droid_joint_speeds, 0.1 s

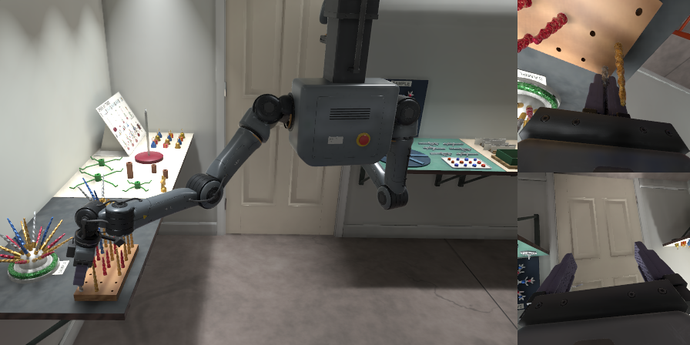R joints -6 4 -8 126 -3 -69 4, 522 -183 912, 77 10 -63, -16 99 -3, 94. L joints -32 36 133 50 -50 -78 24, -257 835 825, -3 28 -96, -99 -12 0, 9. Torso joints 388. Base. Camera -1327 516 1594, 91 -17 -39, -17 -99 3

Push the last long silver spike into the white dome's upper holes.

[0.01, 0.01, -0.02, 0.00, 0.02, 0.00, 0.00, 0.00, 0.07, 0.10, 0.17, 0.16, -0.16, -0.29, 0.06, 1.00, -0.001, 0.000, 0.000, 0.00]
